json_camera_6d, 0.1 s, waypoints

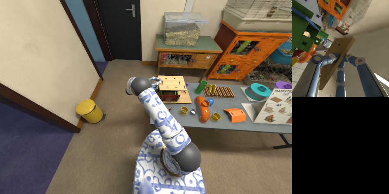R 114 -130 794, 94 -32 14, -8 -60 -80, 3, tips 0 -13 146, 4 6 144, -6 5 144. Base. Camera 783, 0 -58 -82
{"arm": {"position": [0.114, -0.130, 0.794], "rotation": [-0.336, -0.737, 0.586, -0.082, -0.597, -0.798], "gripper": 0.003, "thumb": [0.000, -0.013, 0.146], "index": [0.004, 0.006, 0.144], "middle": [-0.006, 0.005, 0.144]}, "base": [0.000, 0.000, 0.000]}

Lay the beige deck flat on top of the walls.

{"arm": {"position": [0.115, -0.105, 0.829], "rotation": [-0.345, -0.695, 0.631, -0.105, -0.640, -0.762], "gripper": 0.034, "thumb": [0.000, 0.017, 0.126], "index": [-0.026, -0.015, 0.113], "middle": [0.024, -0.014, 0.114]}, "base": [0.000, 0.000, 0.001]}
